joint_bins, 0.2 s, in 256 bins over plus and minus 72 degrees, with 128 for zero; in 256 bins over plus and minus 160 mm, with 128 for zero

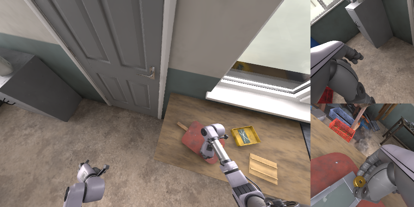R joints -12 21 91 39 -111 -149, 201 -377 59, 1 0 -100, -88 48 -1, 22, tips 15 27 125, 22 65 125, 5 63 126, -11 40 66, -27 37 59. L joints -32 26 130 164 75 -107, 294 325 179, 13 2 -99, -61 -79 -9, 96, tips 15 12 123, 26 -105 124, 5 -106 125, -16 -106 122, -40 -102 103. Torso joints 659. Base. Head -15 63. Camera 221 -16 953, 44 -12 -89, -26 -97 0

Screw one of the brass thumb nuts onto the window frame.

124 138 130 152 142 155 11 128 139 125 127 123 127 128 126 126 128 128 126 128 128 126 128 128 128 128 128 128 255 128 128 128 128 128 128 128 128 128 128 128 128 128 128 128 128 128 128 128 128 128
